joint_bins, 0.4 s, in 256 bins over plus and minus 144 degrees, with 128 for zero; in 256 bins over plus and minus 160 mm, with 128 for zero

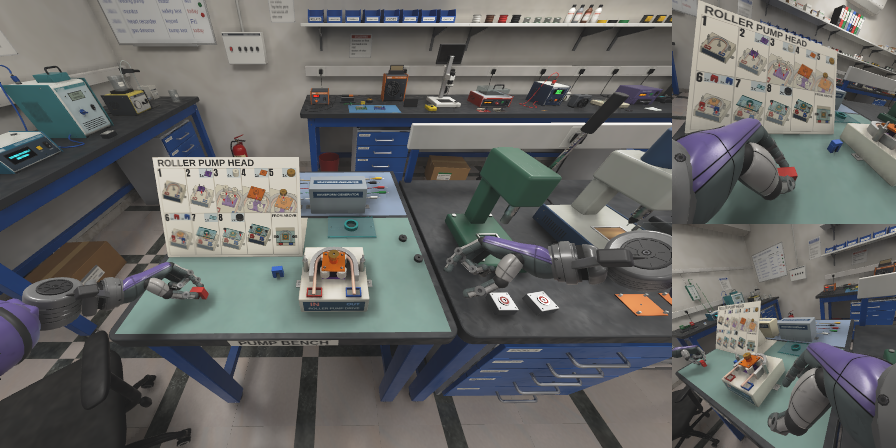R joints 4 81 -1 115 122 -40 0, 387 -237 185, -19 68 -71, 96 27 0, 26, tips 15 18 124, 15 75 125, 6 44 74, -10 40 66. L joints 28 71 -35 80 142 -38 -30, 445 353 53, 0 -73 -68, -100 1 0, 3, tips 15 -35 124, 16 -61 125, 6 -44 67, -10 -40 59. Torso joints 496. Base. Head 0 41. Camera 134 0 546, 75 0 -66, 0 -100 0

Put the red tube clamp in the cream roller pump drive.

128 128 128 128 128 128 128 69 128 128 128 128 128 128 128 128 128 128 128 128 134 133 122 144 116 137 148 0 129 128 128 128 128 128 128 128 126 128 127 127 128 128 128 128 128 128
